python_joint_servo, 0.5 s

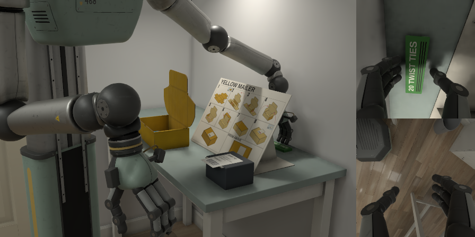R joints -9 2 -2 117 6 -98 -9, 443 -235 145, 18 0 -98, 98 8 18, 72, tips 0 -46 145, 23 43 147, 0 44 147, -23 44 147. L joints 11 53 9 29 -62 -34 87, 319 728 24, 1 3 -100, -40 -91 -3, 62, tips 0 40 145, 23 -39 147, 0 -39 147, -23 -39 146. Torso joints 924. Base. Camera 866 -689 526, -57 78 -27, 81 59 0
right.servo_j([-0.151, 0.029, -0.036, 2.044, 0.111, -1.711, -0.150])
right.gripper.move(0.072)
right.move_thumb(0.000, -0.046, 0.145)
right.move_index(0.023, 0.043, 0.147)
right.move_middle(0.000, 0.044, 0.147)
right.move_ring(-0.023, 0.044, 0.147)
left.servo_j([0.191, 0.925, 0.151, 0.514, -1.080, -0.594, 1.522])
left.gripper.move(0.062)
left.move_thumb(0.000, 0.040, 0.145)
left.move_index(0.023, -0.039, 0.147)
left.move_middle(0.000, -0.039, 0.147)
left.move_ring(-0.023, -0.039, 0.146)
torso.move(0.924)
base.move(0.000, 0.000, 0.000)

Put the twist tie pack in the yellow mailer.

right.gripper.move(0.071)
right.move_thumb(0.000, -0.045, 0.145)
right.move_index(0.023, 0.044, 0.147)
right.move_ring(-0.023, 0.044, 0.146)
left.servo_j([0.198, 0.919, 0.145, 0.499, -1.066, -0.590, 1.508])
left.gripper.move(0.061)
left.move_thumb(0.000, 0.041, 0.145)
left.move_index(0.023, -0.038, 0.147)
left.move_middle(0.000, -0.038, 0.147)
